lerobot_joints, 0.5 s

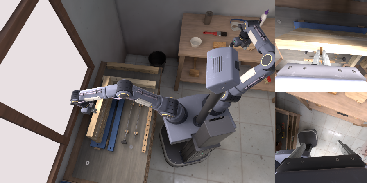R joints 9 -1 -4 98 -20 79 -10, 355 -370 400, 0 0 -100, 0 -100 0, 110. L joints 62 32 -21 52 5 89 -11, 185 706 292, -8 -20 -98, 92 -38 0, 8. Torso joints 595. Base. Camera -368 391 1517, 46 -1 -89, -20 -98 -9
{"right_j1.pos": 9.2, "right_j2.pos": -1.2, "right_j3.pos": -4.4, "right_j4.pos": 98.1, "right_j5.pos": -19.9, "right_j6.pos": 78.9, "right_j7.pos": -10.4, "right_grip.pos": 100, "left_j1.pos": 62.4, "left_j2.pos": 32.3, "left_j3.pos": -21.3, "left_j4.pos": 52.3, "left_j5.pos": 5.2, "left_j6.pos": 89.4, "left_j7.pos": -11.2, "left_grip.pos": 8, "t1.pos": 595.1, "forward.pos": 0.0, "left.pos": 0.0, "turn_left.pos": 0.0}

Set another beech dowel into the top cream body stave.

{"right_j1.pos": 9.2, "right_j2.pos": -1.2, "right_j3.pos": -4.4, "right_j4.pos": 98.1, "right_j5.pos": -19.9, "right_j6.pos": 78.9, "right_j7.pos": -10.4, "right_grip.pos": 100, "left_j1.pos": 62.3, "left_j2.pos": 32.5, "left_j3.pos": -21.2, "left_j4.pos": 53.4, "left_j5.pos": 5.2, "left_j6.pos": 88.1, "left_j7.pos": -11.1, "left_grip.pos": 0, "t1.pos": 595.1, "forward.pos": 0.0, "left.pos": 0.0, "turn_left.pos": 0.0}
